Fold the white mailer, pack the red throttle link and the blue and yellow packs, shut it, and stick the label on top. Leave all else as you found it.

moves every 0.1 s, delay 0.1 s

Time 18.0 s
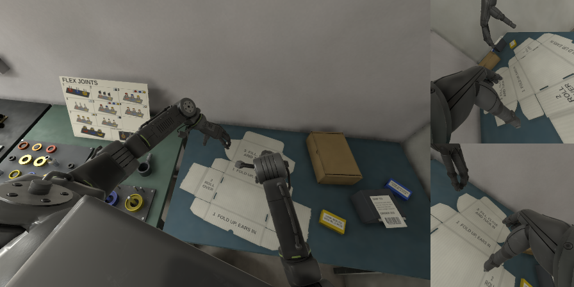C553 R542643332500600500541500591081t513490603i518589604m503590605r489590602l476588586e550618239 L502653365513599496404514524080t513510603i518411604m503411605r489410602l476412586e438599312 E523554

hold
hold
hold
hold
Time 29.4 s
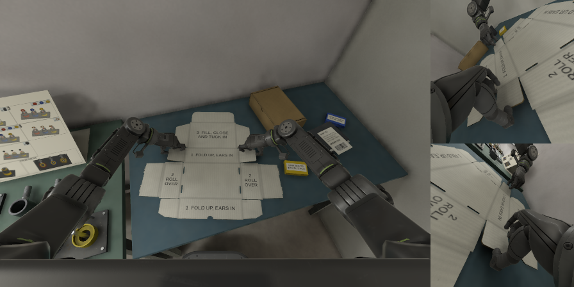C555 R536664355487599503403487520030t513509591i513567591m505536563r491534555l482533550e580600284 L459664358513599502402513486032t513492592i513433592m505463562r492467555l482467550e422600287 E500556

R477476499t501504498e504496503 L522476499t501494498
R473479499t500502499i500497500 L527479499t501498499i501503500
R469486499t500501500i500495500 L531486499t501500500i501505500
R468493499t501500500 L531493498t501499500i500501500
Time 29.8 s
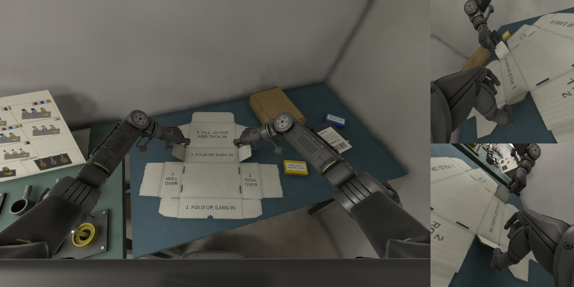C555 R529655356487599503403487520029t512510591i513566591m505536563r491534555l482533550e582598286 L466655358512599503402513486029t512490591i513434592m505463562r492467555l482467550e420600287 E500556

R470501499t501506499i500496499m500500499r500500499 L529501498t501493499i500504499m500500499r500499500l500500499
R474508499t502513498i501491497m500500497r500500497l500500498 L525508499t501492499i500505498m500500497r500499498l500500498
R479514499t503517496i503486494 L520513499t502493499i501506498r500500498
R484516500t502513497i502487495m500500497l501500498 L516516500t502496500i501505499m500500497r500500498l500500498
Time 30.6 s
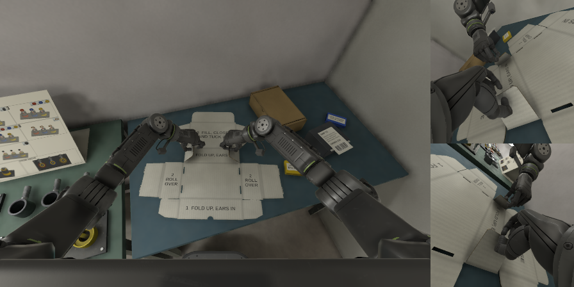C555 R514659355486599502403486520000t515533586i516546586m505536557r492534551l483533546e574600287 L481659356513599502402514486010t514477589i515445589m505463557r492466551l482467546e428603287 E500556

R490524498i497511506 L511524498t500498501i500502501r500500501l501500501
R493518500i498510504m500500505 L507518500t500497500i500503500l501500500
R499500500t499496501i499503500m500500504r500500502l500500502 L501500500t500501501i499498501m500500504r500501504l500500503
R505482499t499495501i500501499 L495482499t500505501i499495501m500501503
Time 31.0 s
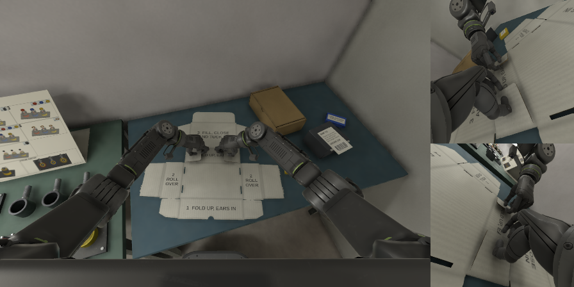C555 R511667355486599502403486520009t515525590i514557593m505536561r492533554l482533548e567602288 L484667356514599502402514486007t514475589i515447590m505463558r492466552l482467547e434603288 E500556

R512470498t499494501i500501499 L487470498i499495501m500500503r500500502
R519468498t499494501i500502500r500500501 L481468499t500505501r500500501e476493498
R523472499t499494500i500503500 L477472500t500505501i500496500
R524478497t500498500i500503500 L476478498t500503500
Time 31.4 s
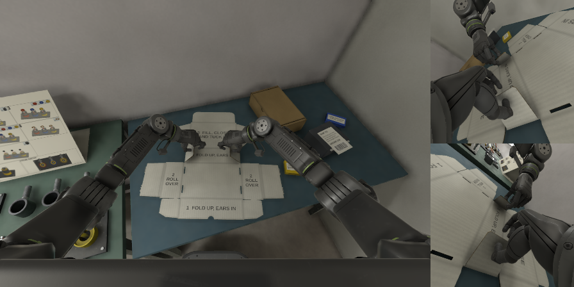C555 R516658356486599503403486520017t514518591i514559592m505536563r492533555l482533550e573601287 L480658357513599503402513486015t514481591i514442592m505463562r492466555l482467550e428603287 E500556

R521481483t500495500i499508500 L479480484t499506500i499492500
R517481467t499495500 L482482467t499506500i499493500
R515487451 L484488451t499505500
R515495443e540500462 L483495443t499502500
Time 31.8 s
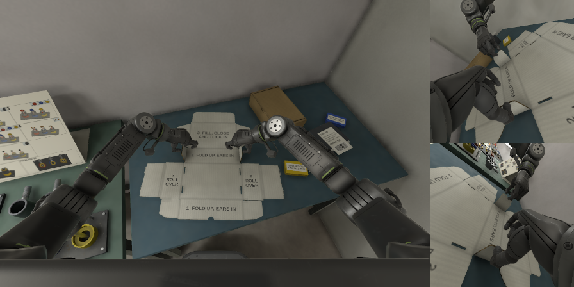C555 R523651348486599503403486520027t513512591i513566592m505536563r492533556l482533550e584600281 L472651350513599503402513486026t513488591i513434591m505463562r492467556l482467550e417602281 E500556

R517503441 L481503441t500501500
R518508442 L480508443
R519512444 L479512444
R520515444 L479515445
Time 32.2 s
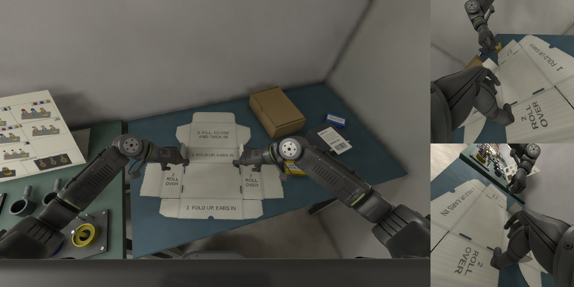C555 R529652328487599503403486520028t512511591i513567592m505536563r492533556l482533550e598600267 L465652330513599503402514486028t513489591i513433591m505463562r492467556l482467550e404604265 E500556

R520519446 L478519446
R520523449 L479524450
R517531458 L482531459
R513536468 L486536469
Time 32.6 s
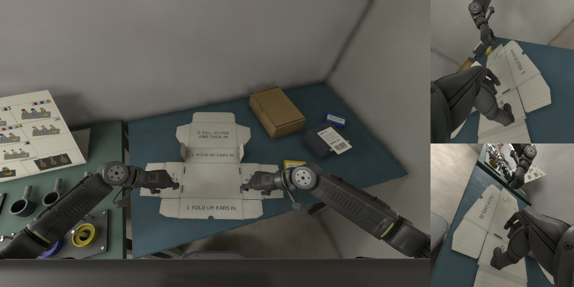C555 R535659310486599503403486520028t512511591i513567592m505536563r492533556l482533550e607596252 L457659312514599503402514486028t513489591i513433591m505463562r492467556l482467550e395600249 E500556

R508532482 L491533482
R504523492 L496524491
R501512497 L500513497
R500505499
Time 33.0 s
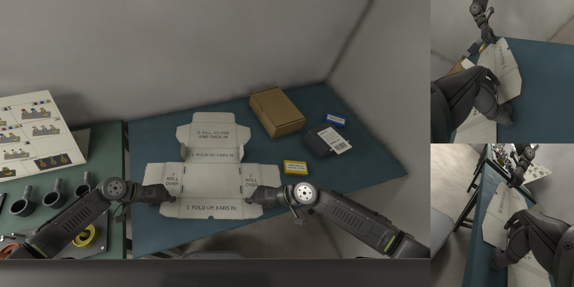C555 R538670303486599503403486520028t512511591i513567592m505536563r492533556l482533550e607597247 L454670306514599502402514486028t513489591i513433591m505463562r492467556l482467550e395601243 E500556

Lt499500500
Rt501500500 L500501499
hold
R499501499 L501501500
R496500498t501499500 L506500500
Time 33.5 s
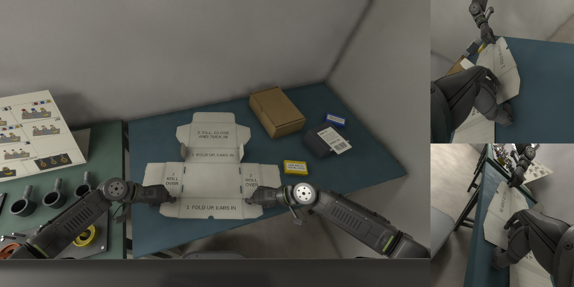C555 R538670304487599503403486520027t512512591i513567592m505536563r492533556l482533550e607598247 L454670306513599502402513486028t512489591i513433591m505463562r492467556l482467550e395601243 E500556

R492499498 L511499499
R493498498t502499500 L512499499
R496497499 L509499499
R498493499 L506496499
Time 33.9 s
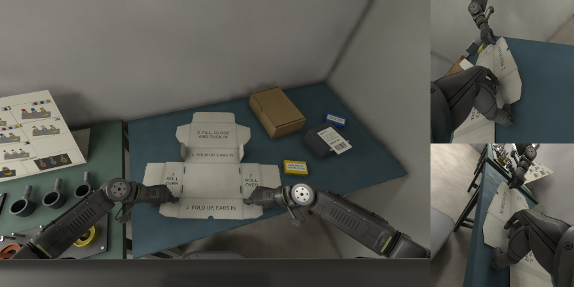C555 R536670303487599503403486520029t513510591i513567592m505536563r492533556l482533550e606598247 L457670306513599502402513486029t512489591i513433591m505463562r492467556l482467550e396602244 E500556

R497488499 L504492499
R495482499t500502499 L504486499t501498499
R492479499t500502499i500499499 L505482499t501497498
R488477500t499504499i500496499m500500499r500501499 L509478499
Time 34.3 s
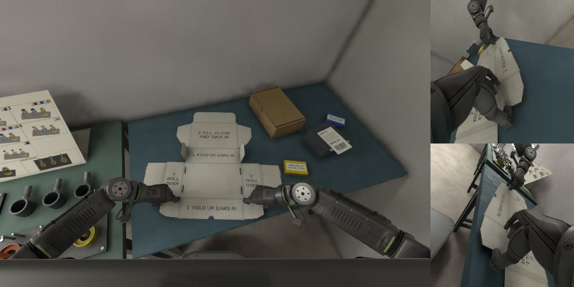C555 R536666303487599503403486520031t514508591i513567592m505536563r492533556l482533550e607597247 L458668305513599502402513486031t512491592i513433591m505463562r492467556l482467550e395602243 E500556

R483475500t500506499i501495499m500500498r500500498l500500498 L514476499t501498499i500501500
R477476500m500500497r500500498 L520475499t501496499i500504499m500500499r500500499
R472480500t500506499r500500498 L526477499t501494500i500505499m500500498r500500498l501500499
R469487500m500500498 L530482499m500500498l501500498
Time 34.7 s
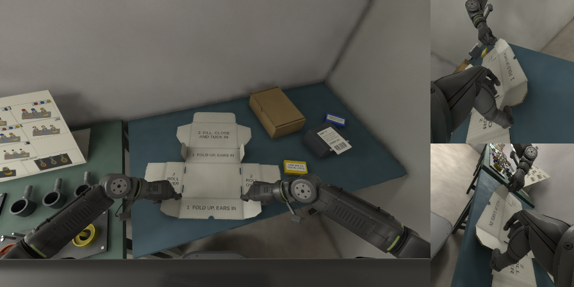C555 R532658303487599503403487520028t513509591i514562591m505536561r492534554l482533548e608596249 L461659306513599502402513486030t512492591i513434591m505463562r492467555l482467550e394600245 E500556

R468495500t500507499i500498500r500501499 L532489498m500500498r500500498
R472503500t500508499i500496499 L530498499t502493499i500502500r500499498
R476509500t501506499i500495499m500500499r500501499l500501499 L528505499t502493499i500504499m500500498l500500499
R482513501t501504500i500495499r500500499 L523512500t503494499i501505499r500499499
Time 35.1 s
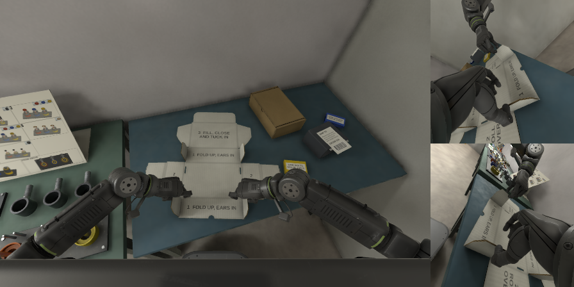C555 R521653304487599503403487520018t512517589i514560590m505536559r492534552l482533548e604600252 L471653306512599503402513486024t511487590i514438591m505463559r492466553l482467548e397603247 E500556

R485514501t501502501i501494499m500500499r500500499l500501499 L518515500t502496500i501505499m500500498r500499498l500500499
R486513500t501503500i501495499m500500499r500500499l501500499 L514516499t502498501i501506499
R486513499t500502500i500498500 L514514498t501497500l500499499
R486520498t500502500i500498501 L514519497t500499500i500502501
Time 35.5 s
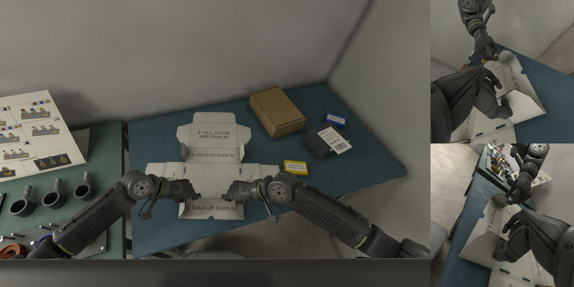C555 R515658303486599502403486520009t514523589i515553589m505536558r492535551l482534547e598604251 L478657304513599502402513486012t514479589i515445589m505463557r492465551l482467547e402607247 E500556

R487525498m500500501r500500501 L514524498t500498500i500502501m500500501r500500501
R490524499t500502500i500498500l500500501 L511524499r500501501l500501501
R494516499t500498502i499504502m500500505r500500503l500500503 L508518499t500498500i500502500
R500498499 L502502499t500502502i499497502m500500505r500500502l500500502
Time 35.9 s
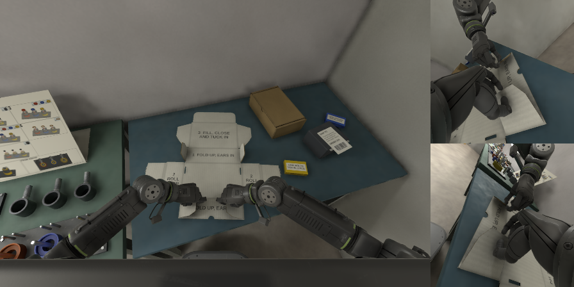C555 R511666303486599502403486520006t514525589i515551590m505536558r492534552l482534546e593608252 L483665304513599502402514486007t514475589i515448590m505463558r492465551l482466546e407610247 E500556

R505481499t500495502i499505501m500500502 L496484499t500504502i499494501r500500502l500500501
R513471499t501495502i500503500m500500501r500500501 L488472500t500506502m500500503l500500501
R519469499t501495501i500502500l500499501 L481469500r500500502l500500501
R523473500t500494500i500504500r500499501 L477472500t500506501i500496500
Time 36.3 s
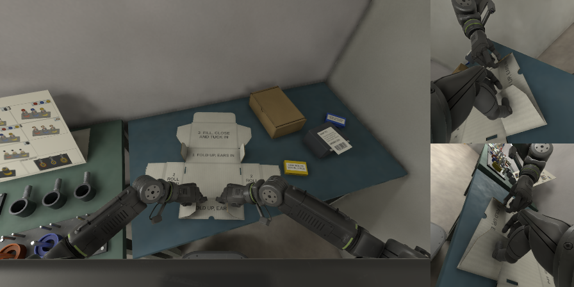C555 R512662303486599503403486520013t514521591i514557592m505536562r492535554l482534549e595607251 L482662304513599502402514486013t514479591i514443591m505463562r492466553l482467548e406609247 E500556

R522477502t499498499i499503500 L474477502t500503500l500500501
R510476511500500499500t499495499i499507499 L471476512t499506499i499492500r500501501
R495473523500500497500t498491501i498511502 L466475523t498506499i499493500l501501501e483485511
R477481534499500495500t499487507i499515508 L458484532e486486514
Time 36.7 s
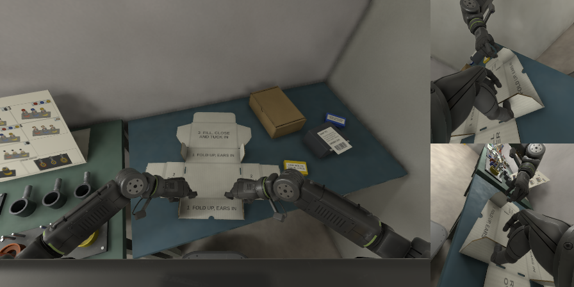C555 R519653305487599503403486520020t514516591i514561591m505536562r492534555l482533550e602601252 L473653306513599502402514486021t514484591i514438591m505463562r492466555l482467549e397603248 E500556

R465495541498500494500t499486512i499515513 L451498535t500502500e490489514
R458508543499500494500t500489510 L447509537
R458515541499500494500t500497504i500498500 L446515536
R464522534500500494500t500505495i500494493 L448520535
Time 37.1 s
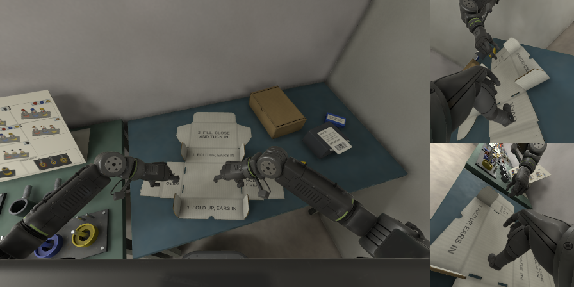C555 R509649318493600501402493520046t513499602i512581604m505536562r492534555l482533550e590606265 L457650318514599502402514486028t513489591i513433591m505463562r492467556l482468550e394599252 E500556

R472527526500500494500t500506493i501496494 L451524533
R483523516t500504493i501498494 L459533528
R493515508t500499499i500501500 L469540521
R498507502 L483537511
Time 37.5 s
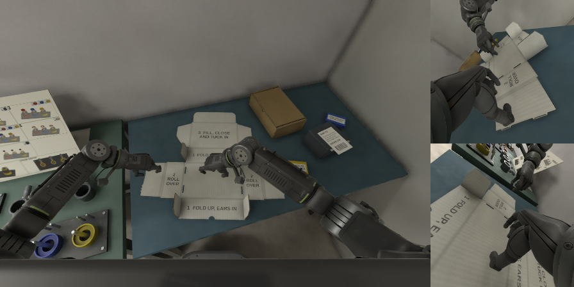C555 R499658329500600499402500520037t513505596i513574597m505536562r492534555l482533550e575608275 L439659331515599502402515486028t513489591i513433591m505463562r492467556l482468550e397599260 E500556

R501504500500500499500t500497502i500503503 L494527504
R501502499t500497503i500503503 L499515500
R500502499 L501506499
R500503499t500497505i500504505
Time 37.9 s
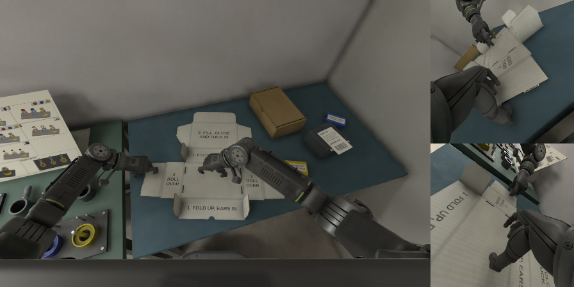C555 R498660330501600499402501520042t513502598i513577600m505536562r492534555l482533550e573608276 L434670334514599502402514486028t513489591i513433591m505463562r492467556l482468550e402602265 E500556

R500505499
R500509499
R501514499t500499501
R501520499i500499500
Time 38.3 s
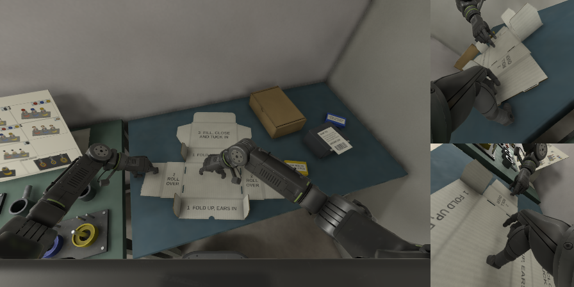C555 R498662330501600499402501520047t513499603i512582605m505536562r492534555l482533550e573609276 L434670334513599502402514486028t513489591i513433591m505463562r492467556l482468550e402602265 E500556

R501523499
R500517500 Lt500501500
hold
R502511499i500501500
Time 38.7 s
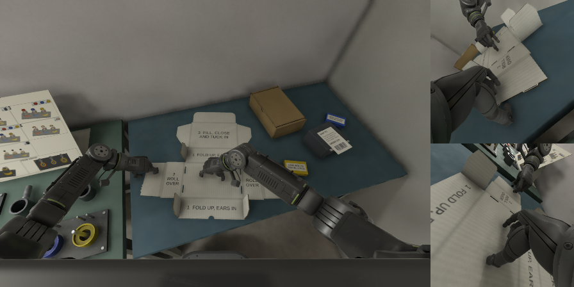C555 R497667331500600500402500520048t513498604i512580604m505536562r492534555l482533550e571610276 L434670335513599502402514486028t513489591i513433591m505463562r492467556l482468550e402602266 E500556

hold
hold
L506500501
L510500501
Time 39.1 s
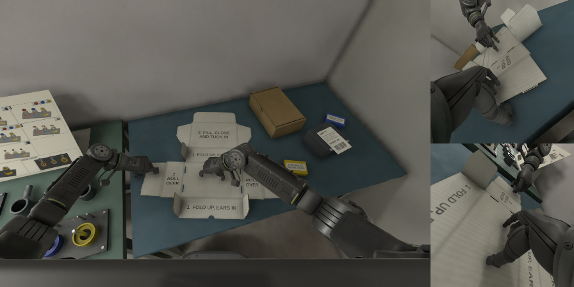C555 R497667331500600500402500520048t513498604i512580604m505536562r492534555l482533550e571610277 L434670335513599502402514486028t513489590i513433591m505463562r492467556l482468550e402602266 E500556

L512499501500501500500
L510499501
Ri500502501 L507497501
L505494500
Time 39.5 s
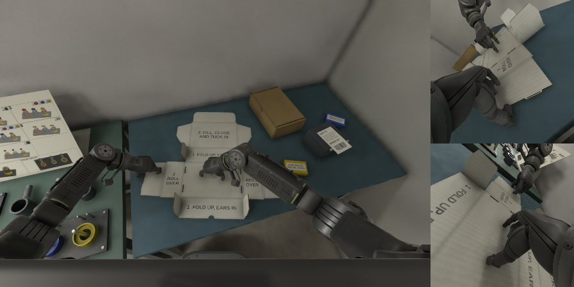C555 R497667331500600500402500520048t513498604i512580604m505536562r492534555l482533550e571609277 L437670335513599502402513486030t513491591i513433591m505463562r492467556l482468550e403602266 E500556

L505490500t500497499
L505486500
Ri500504499 L507481501t501496498
L511478501t501495498
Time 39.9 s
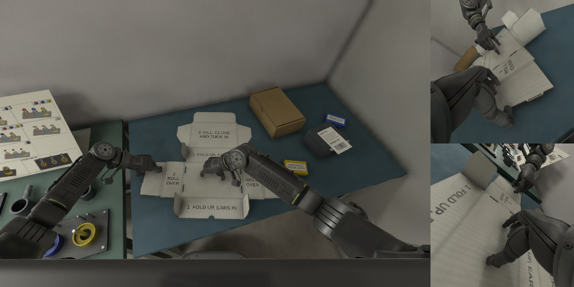C555 R498667331499600500402499520048t513497604i512579606m505536562r492534555l482533550e571610277 L438667335513599502402513487031t512492592i513433591m505463562r492467556l482468550e402602266 E500556

Ri501504499 L516477501
Ri501505499 L519478500t501494497
Ri501505499 L516483500
L510491500t500494497
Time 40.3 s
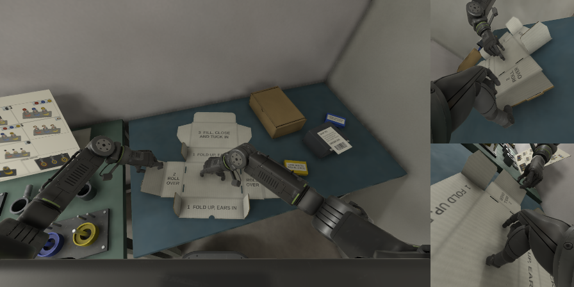C555 R498667331499600500402499520048t513497604i512579605m505536562r492534555l482533550e572610277 L442658335512599503402513487030t513491591i513433591m505463562r492467556l482468550e399600265 E500556

Ri501505499 L495505501t500496498
L481517501
Rt501501500 L477528502t500500499
L479532501t500502500
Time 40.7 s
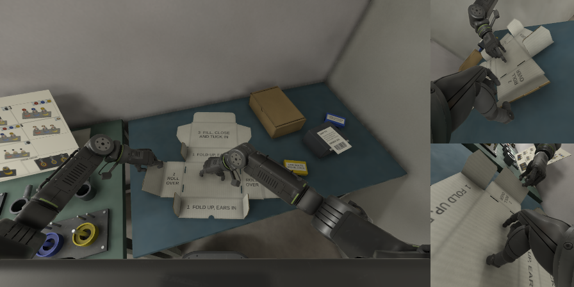C555 R498667331500600500402500520047t513498604i513581605m505536562r492534555l482533550e571610277 L440658335513599502402513487024t513485589i513433591m505463562r492467556l482468550e398600264 E500556

Ri500504499 L487529501t500504501
Rt500499500 L493523500
L498514501
Rt500500501
